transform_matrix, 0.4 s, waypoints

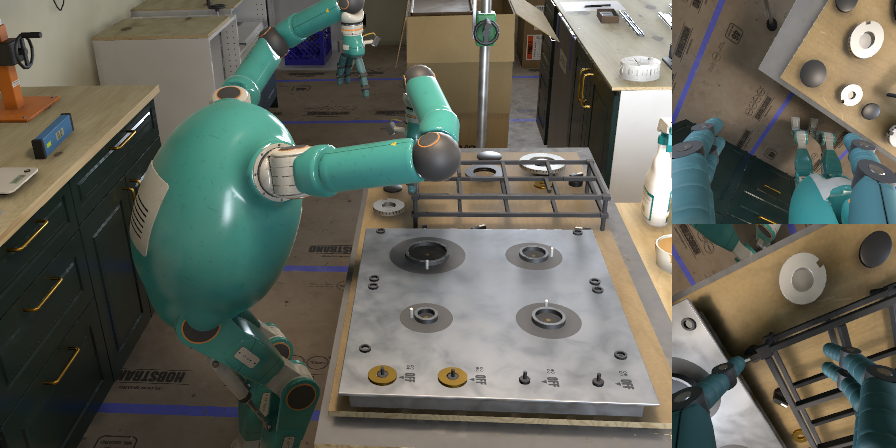R 397 -213 132, 1 0 -100, 77 64 0, 85, tips 0 -52 145, 12 50 147, -12 50 147. L 446 242 231, 0 1 -100, 0 -100 -1, 126, tips 0 75 145, 12 -74 147, -12 -74 147. Base. Camera -424 -1662 868, 34 82 -45, 91 -41 -5
right matrix: -0.635 0.772 0.005 0.397 0.772 0.635 -0.003 -0.213 -0.006 0.002 -1.000 0.132; gripper: 0.085; thumb: 0.000 -0.052 0.145; index: 0.012 0.050 0.147; middle: -0.012 0.050 0.147
left matrix: 1.000 0.001 0.000 0.446 0.001 -1.000 0.007 0.242 0.000 -0.007 -1.000 0.231; gripper: 0.126; thumb: 0.000 0.075 0.145; index: 0.012 -0.074 0.147; middle: -0.012 -0.074 0.147
base: 0.000 0.000 0.000

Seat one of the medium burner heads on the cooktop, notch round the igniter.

right matrix: -0.635 0.773 0.001 0.365 0.773 0.635 0.001 -0.117 0.000 0.002 -1.000 0.118; index: 0.012 0.051 0.147; middle: -0.012 0.051 0.147
left matrix: 1.000 0.001 0.000 0.446 0.001 -1.000 0.006 0.242 0.000 -0.006 -1.000 0.231
